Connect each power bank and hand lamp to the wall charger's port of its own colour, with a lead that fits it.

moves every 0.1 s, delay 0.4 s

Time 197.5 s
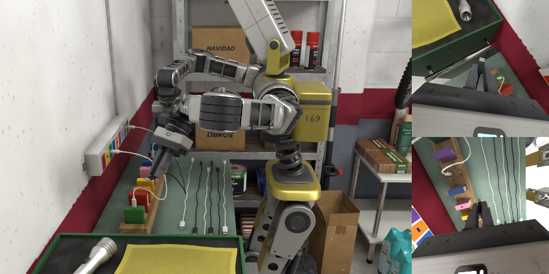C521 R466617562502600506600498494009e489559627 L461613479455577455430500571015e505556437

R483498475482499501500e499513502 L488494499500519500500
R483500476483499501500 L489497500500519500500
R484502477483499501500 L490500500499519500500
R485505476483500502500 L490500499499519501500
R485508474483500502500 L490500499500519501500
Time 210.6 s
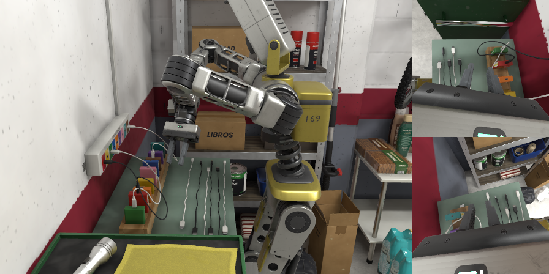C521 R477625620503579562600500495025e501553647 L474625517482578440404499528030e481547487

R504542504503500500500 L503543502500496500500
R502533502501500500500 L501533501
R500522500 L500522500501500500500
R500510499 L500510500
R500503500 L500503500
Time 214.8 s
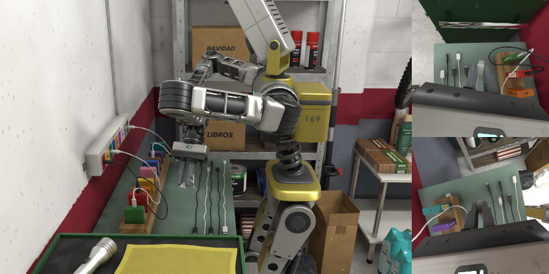C521 R483635612502593538600500496011e506565657 L480634504478577440406500534015e480559476

R480478461481500501500e494497493 L478471493500518500500
R480479461481500501500e494500494 L479473493500518500500
R481483462482500501500e492502491 L479477493500519500500
R480488464483500501500 L480482494500519501500
R480492467484500501500 L481486494500519501500
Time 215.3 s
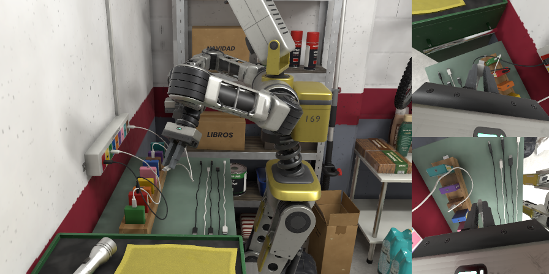C521 R473622591501600503600499497011e504562654 L469617501461577450421500562015e488547463

R480495469485500501500 L482490495499519500500
R481498470485500501500 L484493495499519500500
R481501471486500501500 L484496495500519500500e520506478
R481503472487500501500 L485498496500519500500e519509479
R480504472487500501500 L485499496500519500500e518513480
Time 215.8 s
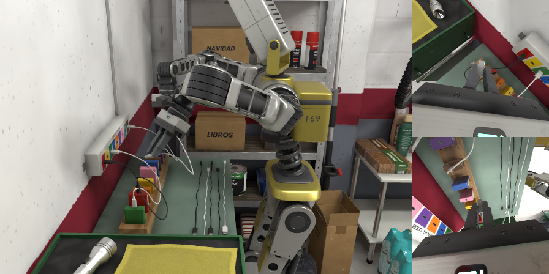C521 R462614571499596471600500497011e500564650 L458606497445577467448499585015e499544448

R480507471487500500500 L485500496500519500500
R481510470487500500500 L484500496500518500500
R484516468489500501500e490517481 L485501497500515500500
R488523466492500501500 L486501497500512500500
R493529467496500501500 L488501498500507500500
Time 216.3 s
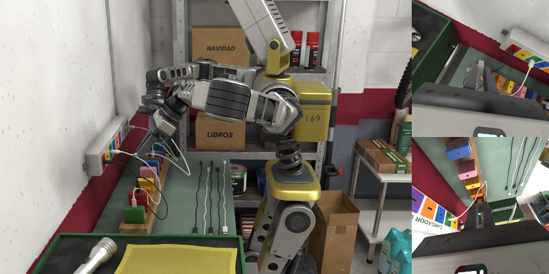C521 R452615555498585448600500497011e495572644 L449605495437577488481500598015e509549437

R497532470498500500500 L491502499
R499532473 L492502501500501500500
R500531475 L493501501
R500524481 L495501500
R500515488 L496500500
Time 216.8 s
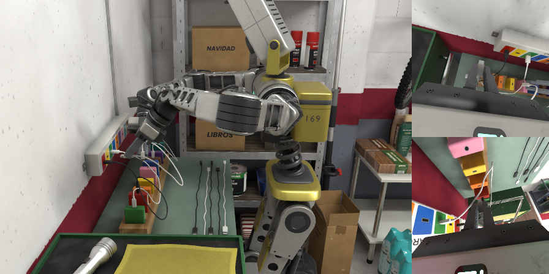C521 R445627538498577436600500498011e489582632 L442605493436577501502500600015e514554431

R500507495
R500502498
hold
hold
hold
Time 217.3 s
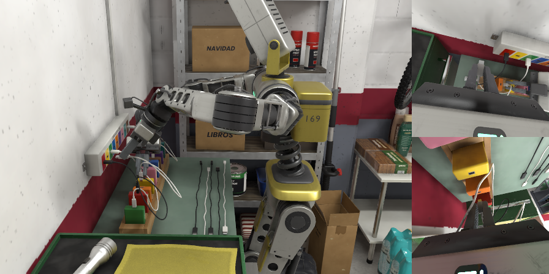C521 R445640527498576436600500497011e487590622 L439605493436577502503500600015e513554432

hold
R500508500
R500515500e500504497
R501516500501500500500
R500513500
R500513500501500499500 L500501500
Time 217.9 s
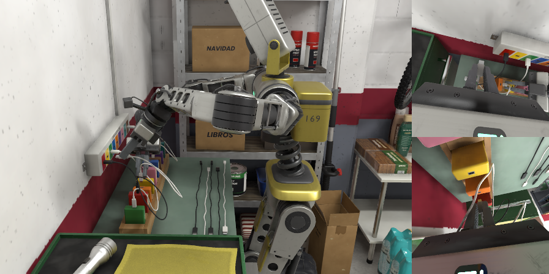C521 R445640527498576436600500497011e487590621 L439605494436577502503500600015e513554432

R500514501502500499500
R500514501
hold
hold
R500507500501500499500
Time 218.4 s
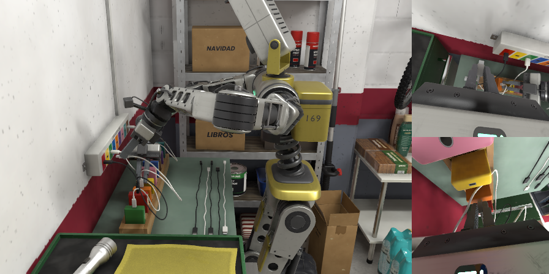C521 R445646527498577436600501497011e487592620 L439605494436577502503500600015e513554432

R500503500
R500502499
R500501499500500500516
hold
hold
hold
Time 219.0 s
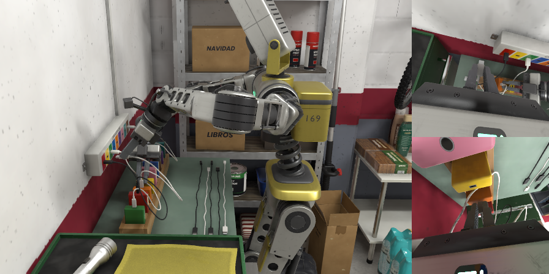C521 R445646527498577436600500497011e488593620 L439606494436577502503500600015e512554432

R500497501 L500500502
R500489509 L499501512
R500479518 L497501525
R500470526 L495502538
R501463531e505479529 L494502546e467484536
R501461534 L494503550e467485541
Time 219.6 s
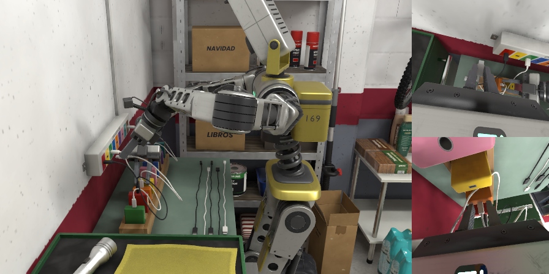C521 R445646527498577436600500497027e488593620 L439606494436577502503500600015e512554432

R502462536502500500500 L494502551e469489544
R504468540505500499500 L494503551e472493545
R507474543508500499500 L494503551e475496546
R510482547511499500500 L494502551501500501500e478499548
R511488549513499500500 L494502551e482500548
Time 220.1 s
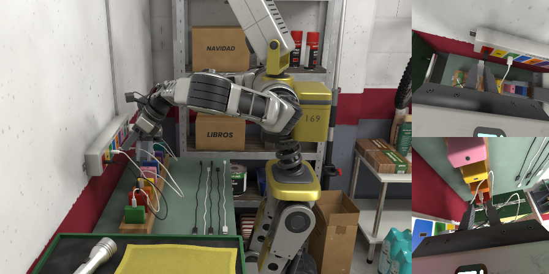C521 R445630541498577436600501497027e490584634 L436607514436577501503500600015e497547448

R512491550515500499500 L494504549
R512491550516500499500 L493507545
R512491550516500499500 L493516532500500500500
R512492549515500499500 L494525518
R510493543513500499500e515488514 L495525507
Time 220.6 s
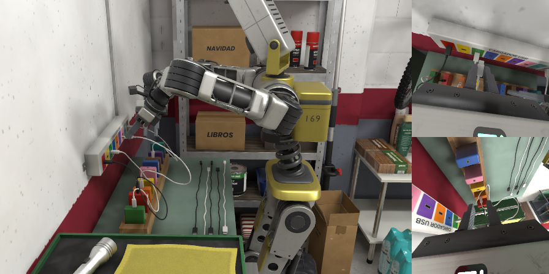C521 R449617565498586449600501497027e498573648 L433608542436576502502500600015e485545474

R508494536511499500500e512488510 L496519502
R506496525508499500500 L498510500
R504498515505500500500
R501499507
R500500502501500500500 L500500499
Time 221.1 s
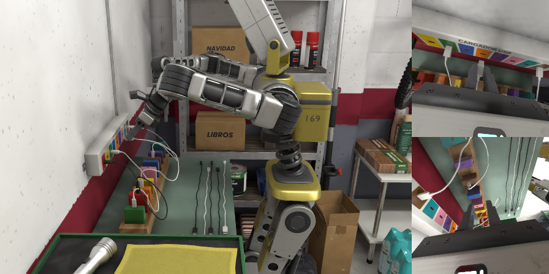C521 R456612592499597474600500497027e506566657 L430617557436577501502500600015e479552490

hold
R500500499
hold
hold
hold
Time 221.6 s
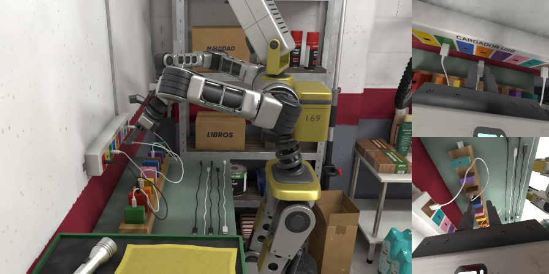C521 R458611600499598482600501498027e509564660 L429620557436576502502500600015e479553490

hold
hold
hold
hold
hold
